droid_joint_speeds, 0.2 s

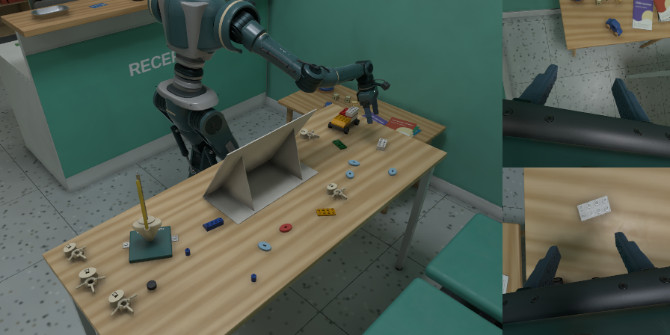R joints 24 62 -25 73 -135 77 73, 443 -605 118, 9 -34 -94, -96 -28 1, 78. L joints 61 44 -47 87 -118 77 9, 618 260 305, 49 -20 -85, -37 -93 1, 78. Torso joints 436. Base. Camera -1019 -1357 1006, 57 57 -59, 71 -70 0

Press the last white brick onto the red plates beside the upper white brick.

[-0.15, 0.01, 0.01, -0.54, 0.11, -0.64, -0.53, 0.29, 0.00, 0.00, 0.00, 0.00, 0.00, 0.00, 0.00, 0.29, 0.000, 0.000, 0.000, 0.00]
